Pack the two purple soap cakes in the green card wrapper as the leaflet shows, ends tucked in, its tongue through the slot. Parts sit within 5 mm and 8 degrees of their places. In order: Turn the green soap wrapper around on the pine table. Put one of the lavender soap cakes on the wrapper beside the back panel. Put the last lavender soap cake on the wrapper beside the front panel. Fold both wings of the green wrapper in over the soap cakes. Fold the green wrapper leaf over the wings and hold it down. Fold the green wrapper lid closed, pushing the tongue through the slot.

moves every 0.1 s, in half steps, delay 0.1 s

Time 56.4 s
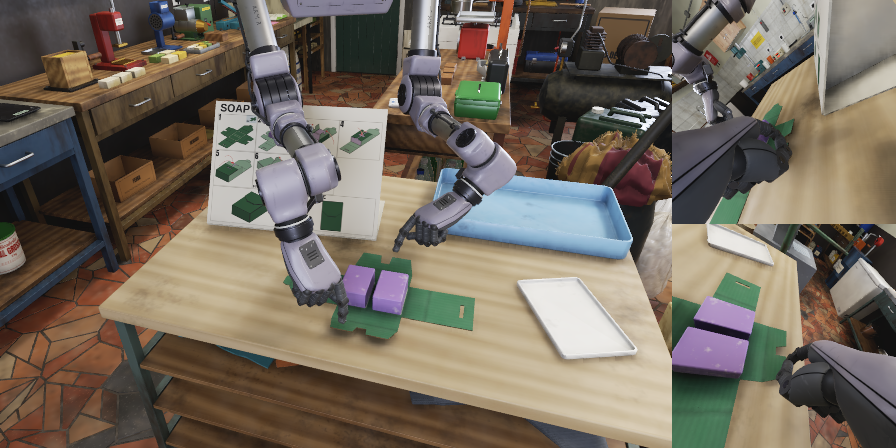C532 R488640409481597518570526434000t533578595i526608622m505540564r489537559l473536555e469575494 L547646459488599490595514528000t533421595i526390622m505460564r489462559l473464555e551587540

R487532488 L504532514
R495518496i500501499 L502518507i500501500
hold
hold
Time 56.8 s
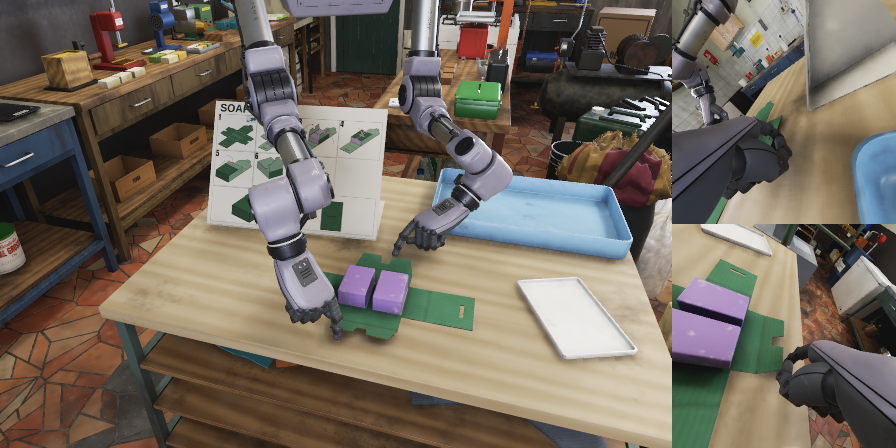C532 R486645406481596518570526434000t533578595i526610621m505540564r489537559l473536555e467571488 L547651462488599489595514528000t533421595i526390621m505460564r489462559l473464555e552588544

hold
Rm500500507
Rm500500508
Rm500501508
Rm500502509
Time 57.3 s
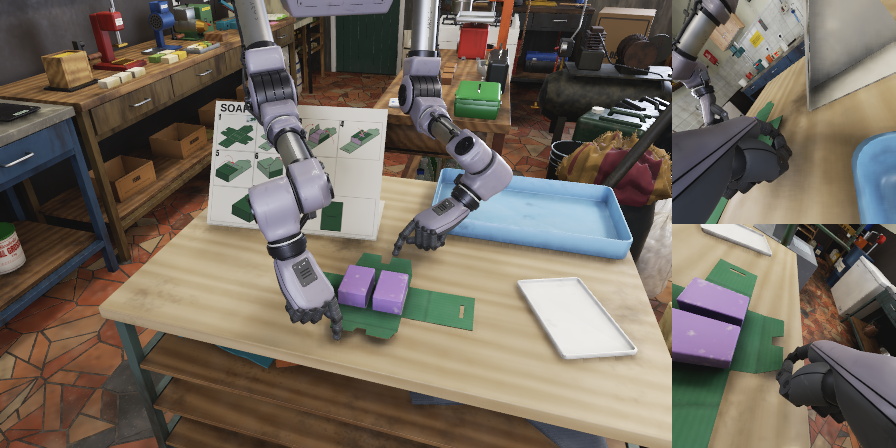C532 R486645406481597518570526434000t533578595i526610621m505540571r489537559l473536555e467571488 L547651462488599489595514528000t533421595i526390621m505460564r489462559l473464555e552588544

Rm500502509
Rm500503509
Rm500504509
Rm500504509
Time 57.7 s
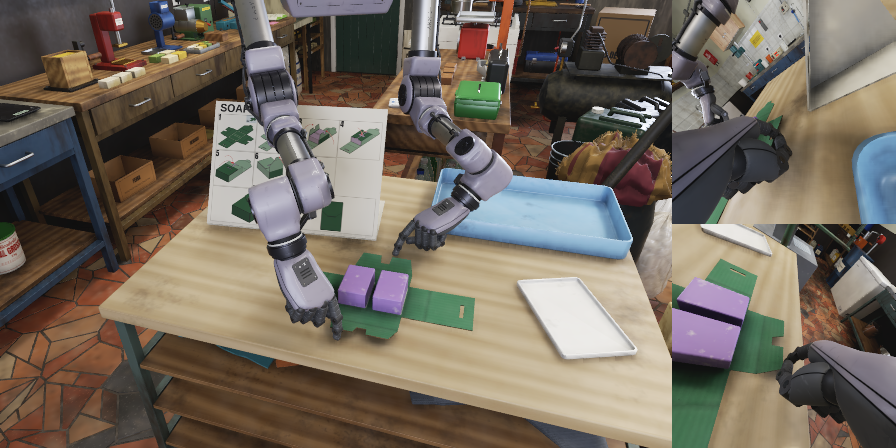C532 R486645406481597518570526434000t533578595i526610621m505542581r489537559l473536555e467571488 L547651462488599489595514528000t533421595i526390621m505460564r489462559l473464555e552588544

Rm500505509
Rm500506508
Rm500507508
Rm500507508
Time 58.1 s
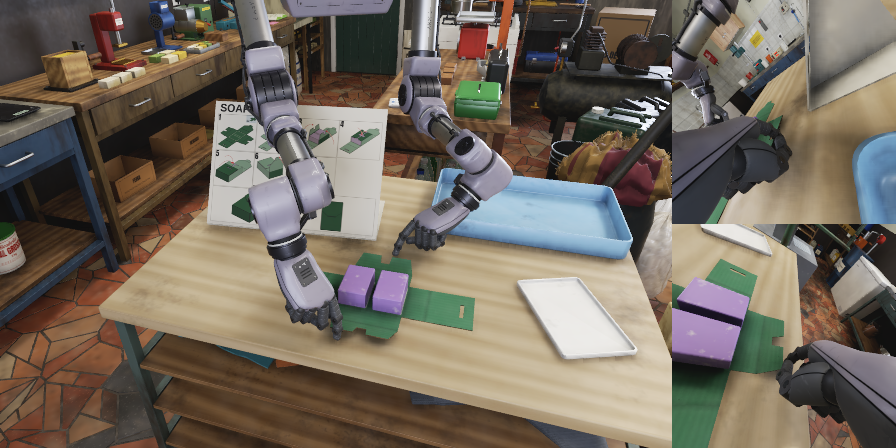C532 R486645406481597518570526434000t533578595i526610621m505550594r489537559l473536555e467571488 L547651462488599489595514528000t533421595i526390621m505460564r489462559l473464555e552588544

R499502502m500508508 L501500498
R499502510m500509507 L508502480500502500500
R499500516m500509507 L514502462
R502488515m500510506 L511488466
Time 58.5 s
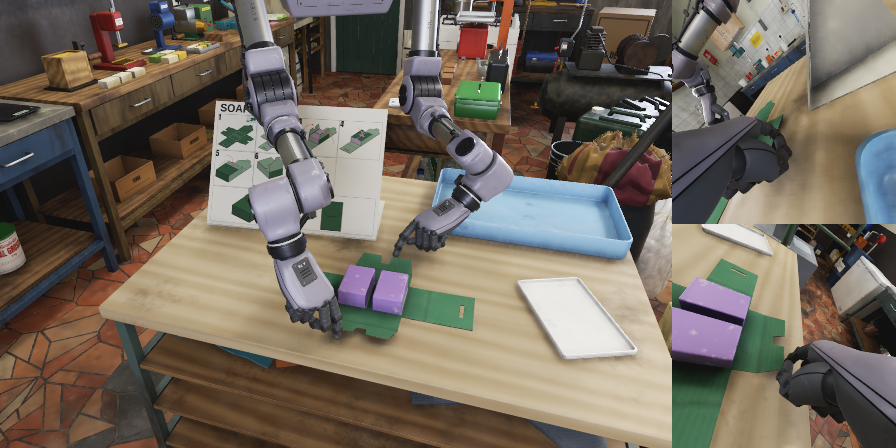C532 R486645407481596518570526434000t533578595i526610621m505559603r489537559l473536555e467572489 L548652460488599490595514528000t533421595i526390621m505460564r489462559l473464555e553587542

R504476516m500511506 L500472479
R506468521m500511505 L491466481500502500500
R507466525m500512504 L489464474
R508472530m500512504 L490470465i500497499
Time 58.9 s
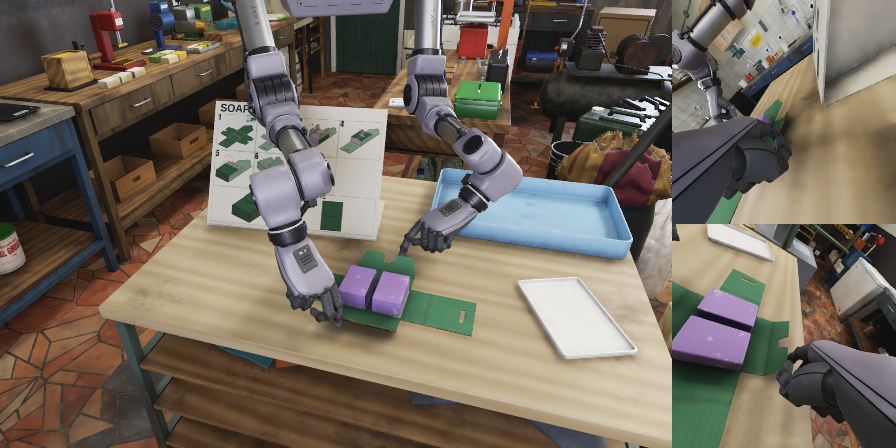C532 R487639411481597517570526434000t533578595i526610621m505574612r489537559l473536555e467576497 L549646454488599490596514526000t533421595i526392622m505460564r489462559l473464555e554585535

R509480532501496498500m500511503 L488478463500500500500
R506486527496484493500m500508503 L490480465i500497499
R500490521491472487500m500506503 L489480467
R495490517490466484500m500504503 L489480467500500500500
